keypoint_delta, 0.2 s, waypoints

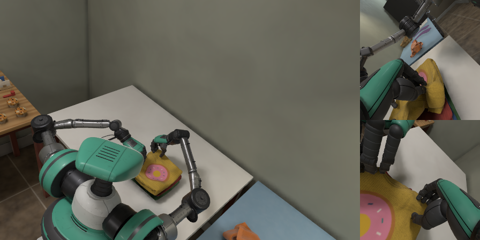R 77 1088 1076, 0 100 0, -79 0 62, 31, tips 15 25 124, 21 71 126, 4 71 126, -12 73 122, -27 74 109. L -17 1065 957, 31 94 -10, -75 31 58, 0, tips 15 -40 125, 22 -52 126, 4 -51 126, -12 -47 121, -28 -49 109. Base. Camera 1197, 11 61 78, 98 -18 0

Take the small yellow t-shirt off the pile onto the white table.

R500507499503500497496500503t500496500i500502500m500500500r500500500l500500500 L500500500t506458475i496526487m501511494r500500500l500500500 B500500500
